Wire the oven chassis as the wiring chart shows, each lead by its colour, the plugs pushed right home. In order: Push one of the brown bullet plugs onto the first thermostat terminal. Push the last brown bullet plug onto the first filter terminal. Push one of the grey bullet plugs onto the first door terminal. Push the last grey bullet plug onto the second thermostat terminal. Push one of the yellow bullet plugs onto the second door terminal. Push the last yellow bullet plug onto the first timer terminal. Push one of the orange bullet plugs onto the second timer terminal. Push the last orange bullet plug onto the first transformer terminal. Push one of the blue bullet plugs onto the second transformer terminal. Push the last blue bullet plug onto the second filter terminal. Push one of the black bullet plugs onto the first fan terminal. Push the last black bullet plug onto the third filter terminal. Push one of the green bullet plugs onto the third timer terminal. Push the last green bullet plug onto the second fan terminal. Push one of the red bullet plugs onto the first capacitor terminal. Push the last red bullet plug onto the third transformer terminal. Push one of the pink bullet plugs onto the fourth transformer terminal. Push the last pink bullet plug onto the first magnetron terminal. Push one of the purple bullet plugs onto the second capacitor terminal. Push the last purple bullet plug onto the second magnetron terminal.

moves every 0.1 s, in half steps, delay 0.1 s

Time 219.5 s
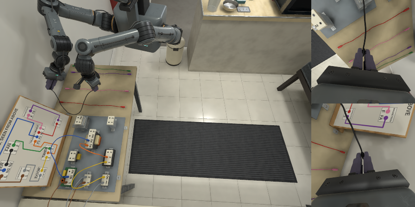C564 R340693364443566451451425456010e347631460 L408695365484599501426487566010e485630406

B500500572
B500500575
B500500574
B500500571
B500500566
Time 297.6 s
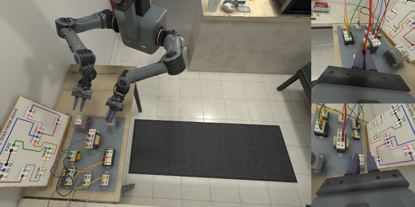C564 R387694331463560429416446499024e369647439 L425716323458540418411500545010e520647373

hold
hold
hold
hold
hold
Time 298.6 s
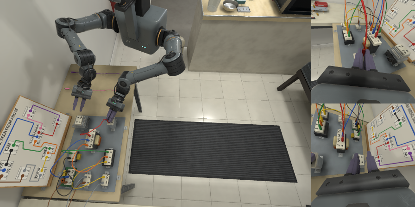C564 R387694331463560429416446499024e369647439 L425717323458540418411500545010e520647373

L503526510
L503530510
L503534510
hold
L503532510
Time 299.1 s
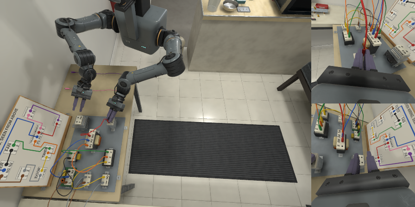C564 R387694331463560429416446499024e369647439 L425717323458537417411500545010e519648373

L501522506
L501510502
L500504500
L499500498
L500498500
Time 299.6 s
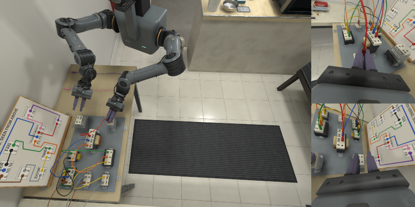C564 R387694332463560429416446499024e369648439 L425717323459541419411500545010e520648373

hold
L500498500
hold
hold
hold
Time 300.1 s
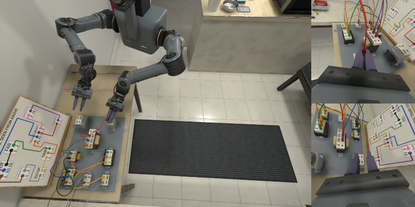C564 R387694332463560429416446499024e369647439 L425717323459541419411500546010e520647373

hold
hold
hold
hold
hold
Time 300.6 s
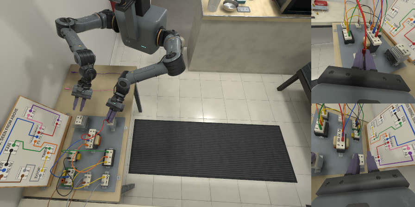C564 R387694332463560429416446499024e369647439 L425717323459541419411500546010e520647373

hold
hold
L500500500
L500502500500500500514
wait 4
L500502500
L501500502
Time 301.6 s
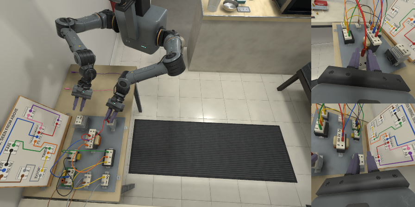C564 R387694332463560429416446499024e369647439 L425717323459541419411500546024e520648373

L505492509
L508482516
L513472529e510478508
L521464543e513470513
L529458555e516468516
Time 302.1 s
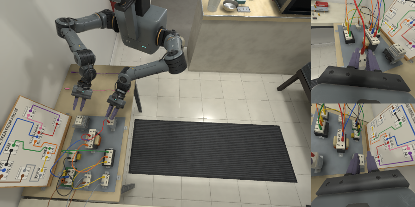C564 R387694332463560429416446499024e369647439 L427712328458541419411500546024e521645374

L534458564e513466518
L534456568e508462521
R505504497502498499500 L532458565e503462524
R527520486505486497500 L521468546
R551534476510474494500 L508482525504500500500
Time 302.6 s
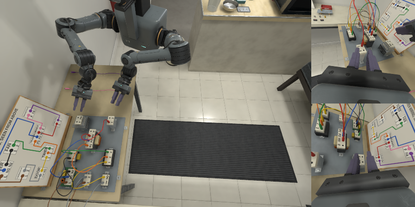C564 R390696330466562429415447494024e369648438 L437700346458541419411500546024e526634380

R561538473510468494500 L501494518509500499500
R560536476509464495500 L501498521512502500500
R555534483507464496500 L498504524513504499500
R550530486506464499500 L496512528518504499500
R544528488505464501500 L494516532522504498500
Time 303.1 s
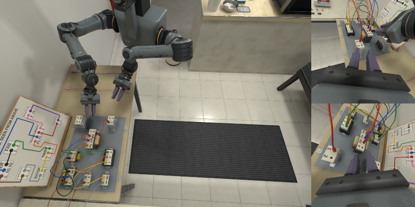C564 R404705325490568428419452466024e369653436 L437700351457549424412496547024e528633381

R537528492505464504500 L493522535524506497500
R529528499504466507500 L490526538526510493500
R521528504505466509500 L488528542528512492500
R511528507504468511500 L486528546530514491500e510506497
R502528511504470514500 L488530549531518489500
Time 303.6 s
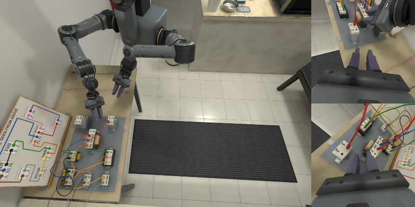C564 R412713324509572431438450439024e368657435 L434707362455568443416488552024e531635380

R493528516507472515500 L488526549527520486500
R487528517507476515500 L488524549525522487500
R477526521506478517500 L489522548525524487500
R472526524509480518500 L491522547522524487500
R467526527509484518500 L492522545518526484500
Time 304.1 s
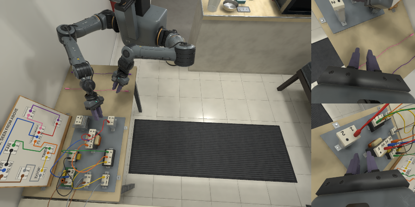C564 R408721329513579440465447423024e365657437 L431715377456586474427483567024e531638378

R461526528509486518500 L494520544518526484500
R456526531510486517500 L495518543518526484500
R454524532511488519500 L496518540516528484500
R449522535511490519500 L498518536513530483500e471496501
R444520539511492519500 L501518532513528483500
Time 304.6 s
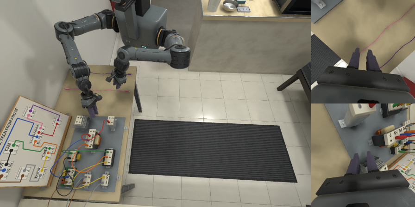C564 R396728338506586449485450415024e362654441 L430720388467595498444483581024e524639377

R438522544514494520500 L502516531512528481500
R436520545515494521500e494480513 L503518528512528481500
R433516547515496521500e493478516 L506518525509528480500
R430516551517498520500e490482518 L508518521506528480500
R426514556517498520500e488484519 L507518519506528480500
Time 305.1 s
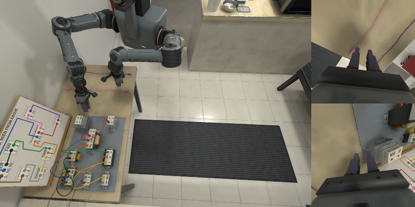C564 R380733350492591459497459409024e359650444 L431724395485598512463483591024e516639377

R422510561517500520500 L509518515505528478500
R420506565518502522500 L512518512503528477500
R419506567520504521500 L511516507502526476500
R420502572520504521500 L514516501501524474500
R420498576520506521500 L514516496496522474500
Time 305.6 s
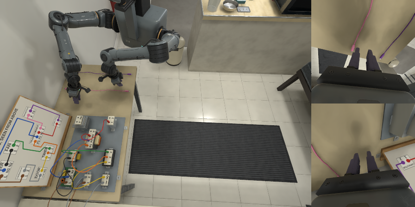C564 R358735368474594476502475403024e355646450 L434729398511598517484485598024e500636382

R423496577520508521500 L515514493493522474500
R424496579520508521500 L517512490493520474500
R427494581520508521500e492482521 L516510484491518473500e430480558
R434494580519508519500e494484520 L515508479486516473500e429476568
R448500564515508514500e494492513 L512510481487512478500e443490553
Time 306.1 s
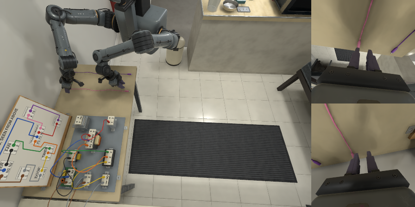C564 R337734390455589495499493400024e352642457 L438733395537593506500494600024e481632393

R466506544511506510500 L508514486489506486500e460504531
R484504519 L505508490
R496502505
hold
L500502500500502500500
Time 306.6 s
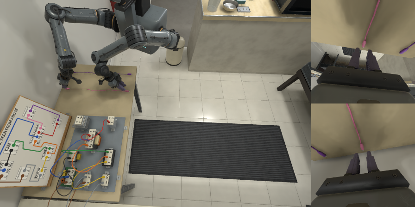C564 R331734398450586502495500400024e351641459 L440735393545589498504500600024e473632401

hold
L500500500
R500504500 L500502500
R496520500 L503516501
R490536503500502500500 L505534501
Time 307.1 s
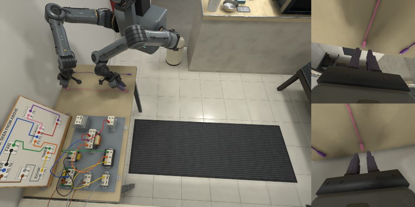C564 R331735398450586502496500400024e350641459 L440735392545589498505500600024e472632401

R490540503 L508540502
R492538502 L507538500
R496530500 L503530501
R498522501 L500522500
R500512500 L500512500
